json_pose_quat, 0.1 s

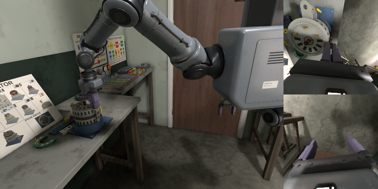R 481 -203 645, 0 0 -100, 0 100 0, 94. L 117 674 985, 1 0 -100, -50 -87 0, 9. Base. Camera -547 474 1288, 92 -3 -38, -6 -100 -7
{"right": {"position": [0.481, -0.203, 0.645], "rotation": [0.000, 0.000, 1.000, 0.000], "gripper": 0.094}, "left": {"position": [0.117, 0.674, 0.985], "rotation": [0.001, 0.967, -0.256, 0.003], "gripper": 0.009}, "base": [0.000, 0.000, 0.000]}

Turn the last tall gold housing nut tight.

{"right": {"position": [0.480, -0.203, 0.645]}, "left": {"position": [0.115, 0.674, 0.986], "rotation": [-0.001, 0.909, -0.417, 0.001], "gripper": 0.019}}
